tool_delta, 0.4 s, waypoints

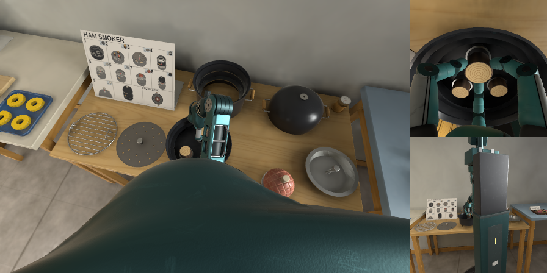R -12 673 365, 0 100 0, 73 0 -68, 42, tips 0 -29 152, 25 15 151, -26 15 152. Base. Camera 776, 0 89 45, 100 0 0

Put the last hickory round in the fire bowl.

R500500531500500500485t500514494i481489492m519489491 B500500500
